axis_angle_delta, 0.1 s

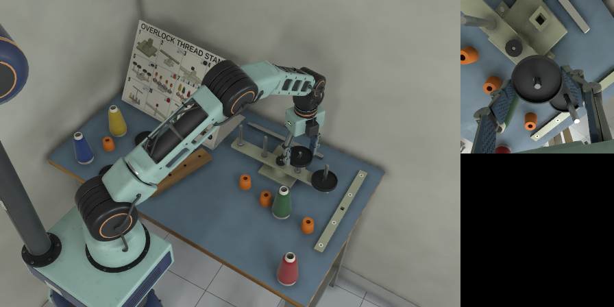R 615 -172 893, 0 -1 -100, 87 -49 0, 79. Base. Camera -353 -582 2083, 54 37 -75, 56 -83 -1

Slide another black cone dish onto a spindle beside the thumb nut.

position: 0.1 0.0 -3.6; rotation: -0.20 -0.98 -0.03 0.1; gripper: 7.5
base: 0.0 0.0 0.0
